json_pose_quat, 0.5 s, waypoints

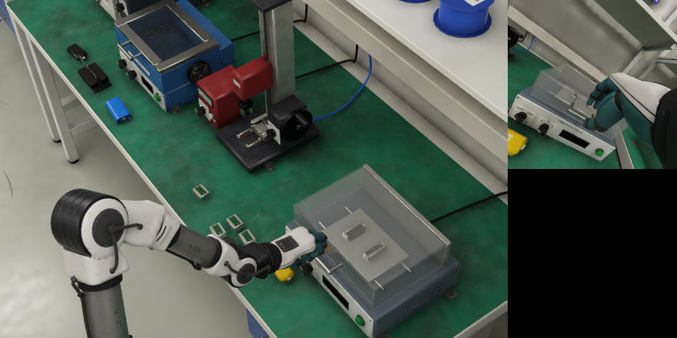R 442 -624 187, 0 -44 -90, 0 -90 44, 29, tips 15 25 125, 24 68 125, 6 69 125, -10 40 66. Camera -471 16 1701, 59 -33 -74, -56 -83 -7
{"arm": {"position": [0.442, -0.624, 0.187], "rotation": [0.227, 0.974, -0.002, 0.000], "gripper": 0.029, "thumb": [0.015, 0.025, 0.125], "index": [0.024, 0.068, 0.125], "middle": [0.006, 0.069, 0.125], "ring": [-0.010, 0.040, 0.066]}}

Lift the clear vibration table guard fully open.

{"arm": {"position": [0.442, -0.637, 0.161], "gripper": 0.022, "thumb": [0.015, 0.032, 0.125], "index": [0.024, 0.063, 0.125], "middle": [0.006, 0.064, 0.125], "ring": [-0.010, 0.040, 0.065]}}
